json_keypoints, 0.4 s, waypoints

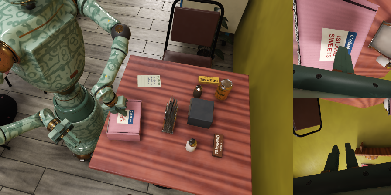R 397 -294 943, 99 -10 -11, 10 100 0, 16. L 498 -42 930, 36 19 -92, 82 42 40, 0. Base. Camera 873 -465 1910, -28 48 -83, 86 51 0
{"right": {"points": [278.7, -282.1, 956.0, 395.8, -311.6, 943.5, 399.2, -275.9, 943.3]}, "left": {"points": [455.4, -64.5, 1040.3, 506.3, -37.9, 934.4, 490.0, -46.3, 926.4]}, "base": [0.0, 0.0, 0.000]}

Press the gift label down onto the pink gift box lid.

{"right": {"points": [278.8, -281.6, 956.2, 395.9, -311.0, 943.7, 399.3, -275.3, 943.5]}, "left": {"points": [458.9, -61.7, 1035.0, 509.6, -35.1, 929.1, 493.3, -43.4, 921.1]}, "base": [0.0, -0.1, 0.000]}
